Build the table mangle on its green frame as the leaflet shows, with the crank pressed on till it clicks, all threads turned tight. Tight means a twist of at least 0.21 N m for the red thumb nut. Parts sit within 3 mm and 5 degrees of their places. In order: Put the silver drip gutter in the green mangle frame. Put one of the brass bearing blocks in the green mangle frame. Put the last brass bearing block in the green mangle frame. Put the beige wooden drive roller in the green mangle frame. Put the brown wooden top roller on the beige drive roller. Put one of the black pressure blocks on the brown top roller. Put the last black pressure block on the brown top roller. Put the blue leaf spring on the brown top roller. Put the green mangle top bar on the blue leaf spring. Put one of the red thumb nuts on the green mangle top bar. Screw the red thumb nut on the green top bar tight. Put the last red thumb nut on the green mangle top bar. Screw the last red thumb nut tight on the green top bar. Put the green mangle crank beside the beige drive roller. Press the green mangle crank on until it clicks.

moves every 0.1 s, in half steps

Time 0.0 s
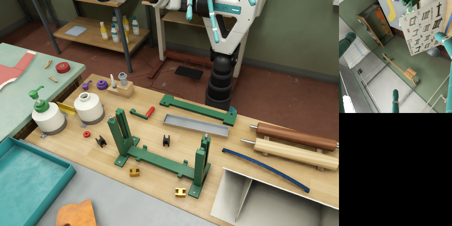C549 R531581405514544411590532530175t500404700i583548700m417548700e437574470

R504498500
R497504499503502501500
R477524492514506503500
R440558483535516508500e483514522
R396596481559524513500e473520534
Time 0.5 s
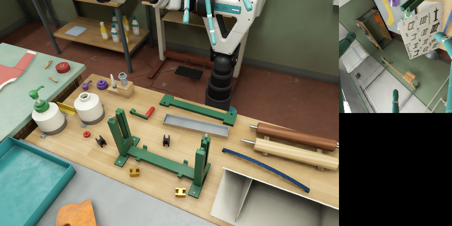C549 R529584404512547413590532530175t500404700i583548700m417548700e436575471

R358626489581530513500e465524548
R341640511594530510500e461530554
R340636531598528504500e463532553
R361616546589524497500e467526554
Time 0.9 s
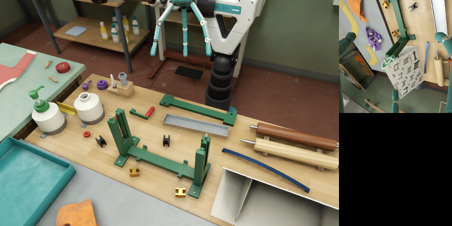C549 R504606405496581442593525528175t500404700i583548700m417548700e430579479

R394586548572518493500e476522542
R433552537547512494500e484514530
R469524521525506497500
hold
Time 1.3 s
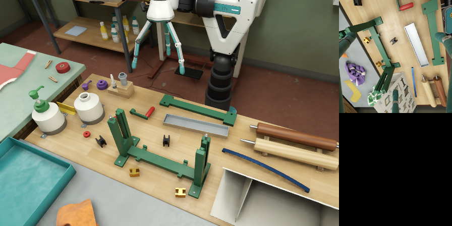C549 R486622415495598479596510525175t500404700i583548700m417548700e427582484

R501500504
R503498501501500502500
hold
hold
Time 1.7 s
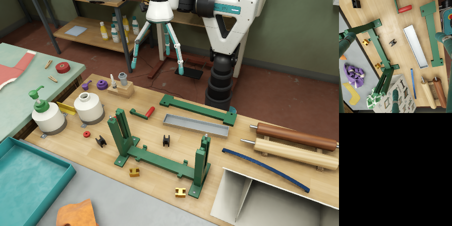C549 R486622415495598480596510525175t500404700i583548700m417548700e427582484

B505501500
B515504500
B524507500
B523507500
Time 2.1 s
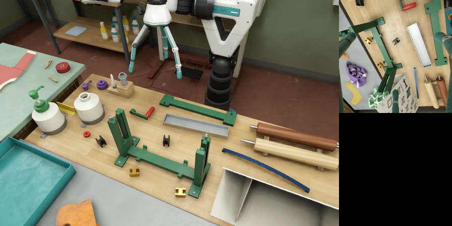C549 R484623408495598480596510525175t500404700i583548700m417548700e426582478

B513504500
hold
hold
hold
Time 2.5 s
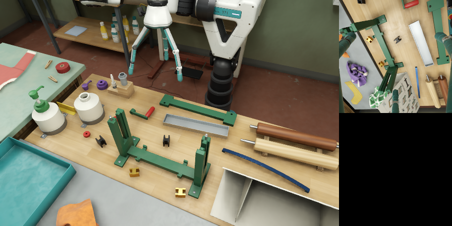C549 R484622406495598480596511525175t500404700i583548700m417548700e425582475

hold
hold
hold
hold
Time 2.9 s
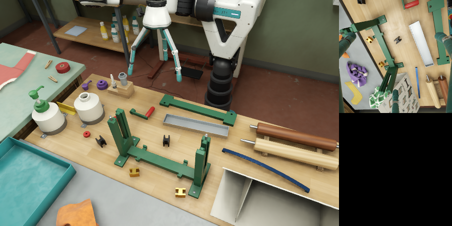C549 R484622406495598480596510525175t500404700i583548700m417548700e425582475

hold
R512514502503494501500
R520532503505486502500
R536566503510474503500
R549592504514464503500t500503500i498499500m502499500
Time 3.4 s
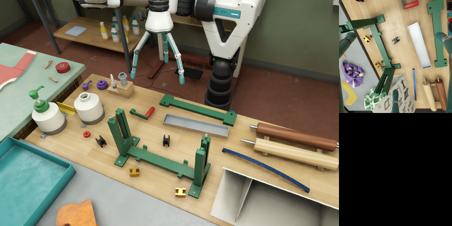C549 R486627407495598482594511532175t500404700i583548700m417548700e425584473

R560614504518456502500t500508500i493496500m507496500
R565626507520450501500t500512500i490494500m510494500
R567630506517448500500t500511500i490494500m510494500
R568630508513448499500t500511500i490495500m510495500
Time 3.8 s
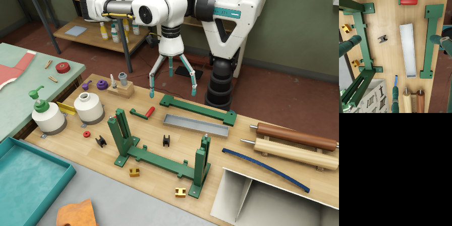C549 R495645408497599490584507553158t500415700i574543700m426543700e427593464

R568630510509448501500t500511500i490495500m510495500e514564458
R568630510503450503500t500511500i491495500m509495500e516562459
R569632511500448504500t500511500i491494500m509494500e519562460
R569630511495448504500t500511500i491494500m509494500
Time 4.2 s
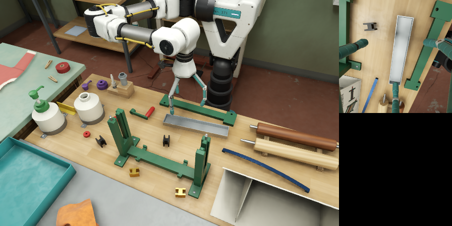C549 R507669409498600495562505578126t500431700i560535700m440535700e431603455

R567628512493450505500t500511500i490494500m510494500
R565620511494452507500t500511500i490495500m510495500
R553598509496462506500t500504500i495497500m505497500
R539570506497472503500t500518498i478487498m522487498
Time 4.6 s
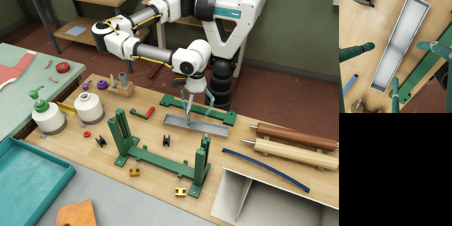C549 R516688411497600492540509591101t500444700i549529700m451529700e437614448

R524540506498484501500t500502500i498499500m502498500
R510518504498492501500t500511499i487492499m513492499
Rt500492501i509505501m491506501
Rt500495500
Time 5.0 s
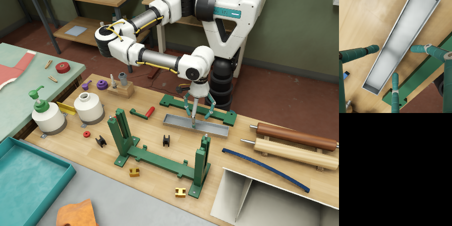C549 R520695411497599490531510594075t500454699i537521699m462521699e438617446

hold
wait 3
R504496500
hold
hold
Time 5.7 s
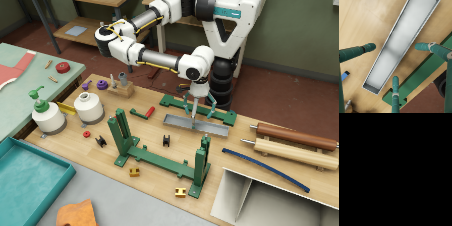C549 R520695411497599490531510594094t500447699i546526700m454527700e438617446

hold
hold
R503508501
R501520502
R501536502
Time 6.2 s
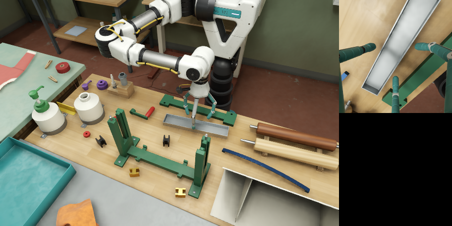C549 R520696411497599490531510594094t500447699i546526700m454527700e438617446

R498544501
R500538500
R501528502t500503500i498499499m502499499e496510506
R503514501t500509500i493496499m507496499
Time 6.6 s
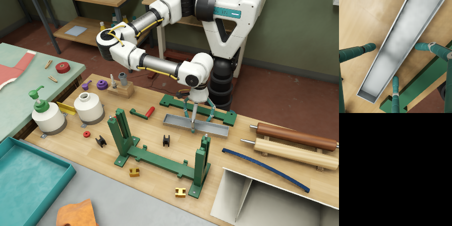C549 R519702411497599490531510594093t500447699i546526700m454527700e438621447

R503508501t500512500i490494500m510494500
Rt500512500i489494500m510494500
Rt500500501i490494500m510494500
Rt500499500i502500500m510493500
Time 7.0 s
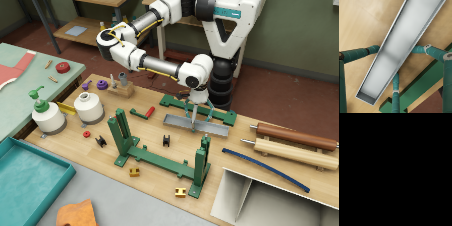C549 R519704411497599490531510594072t500456700i535522700m465522700e438621446

Rt500502500i500498500m500498500
Rt500519497i482489496m516489496
Rt500534492i462478488m534479488
Rt500545486i452471479m546471479
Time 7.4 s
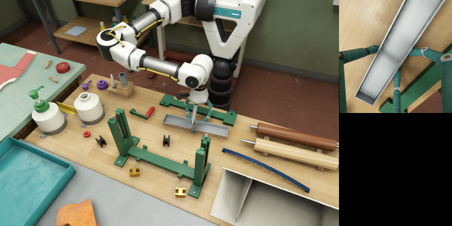C549 R519704411497599490531510594055t500456699i522519697m478520698e438621446

Rt500544487i464472482m536472482
Rt500543488i476473487m523473487
Ri482474489m518474489
R502492499
R502484499
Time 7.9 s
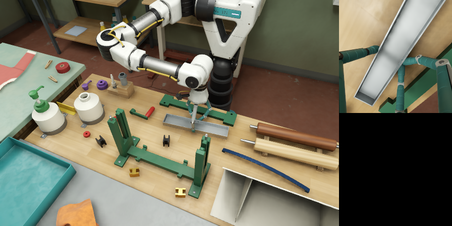C549 R519704411497599490531510594042t500457699i505519693m495519693e438621446

R494470491
R481456480500502500500
R462444459500504500500
R441440437500508500500
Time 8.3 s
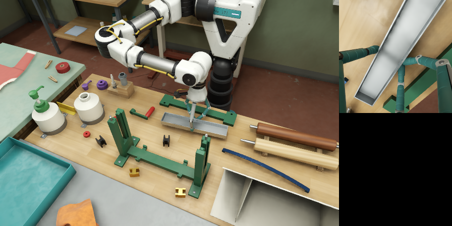C549 R516698408497599490532510594042t500457699i505519693m495519693e437618448

R426444422500508500500
R418454412500510500500
R415466409498510501500
R415480409498510501500
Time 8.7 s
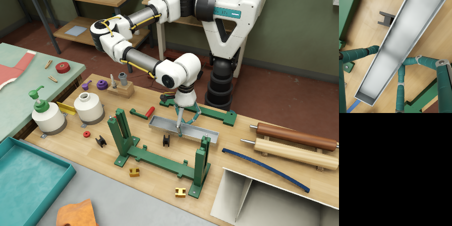C549 R503691394497600491537510592042t500457699i505519693m495519693e433613452

R423490421498508501500e493492509
R439496438499506503500e497494503
R461498462499504503500e500496500
R483496479e497498503
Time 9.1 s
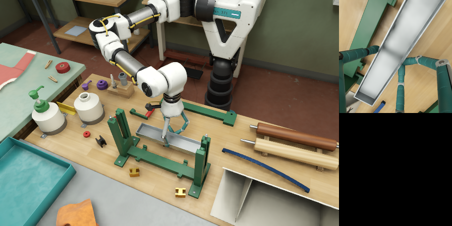C549 R492690383496600491541510591042t500457699i505519693m495519693e433612453

R495496493498502501500
hold
hold
hold
R500498496498500501500
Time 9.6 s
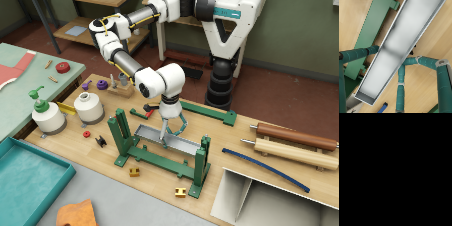C549 R491690382496599491541510590042t500457699i505519693m495519693e433612453

R497500488
R493502481498500501500
R490500476498500501500
R491498478
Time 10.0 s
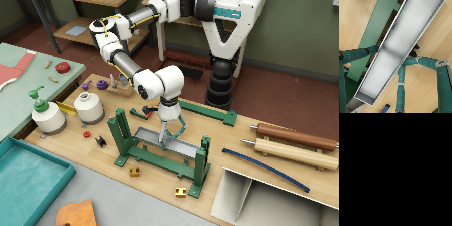C549 R490691379495599490541511590042t500457699i505519693m495519693e433613452

R493498481
hold
hold
hold
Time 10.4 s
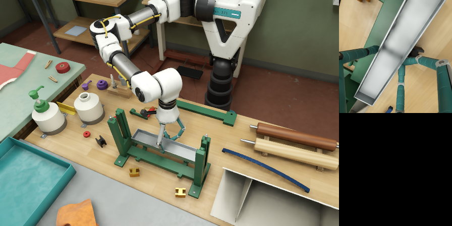C549 R488691377495599490541511590042t500457699i505519693m495519693e434613451

hold
R497496488
R489498472t500542488i483474489m517474489
R481498452
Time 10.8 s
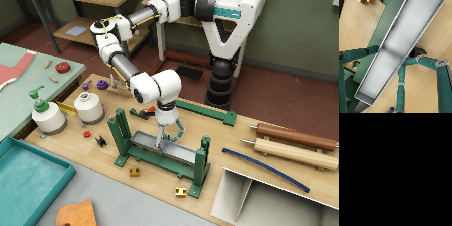C549 R487691374495599490541511590042t500457699i505519693m495519693e434613451

R475502441
R477508447
R483516462
R495520481
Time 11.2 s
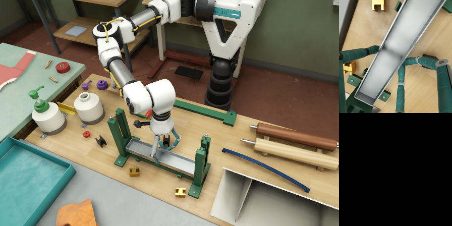C549 R483693366496599490541511590042t500457699i505519693m495519693e437614447

R499520492
R501516497
R502512499
R503506501
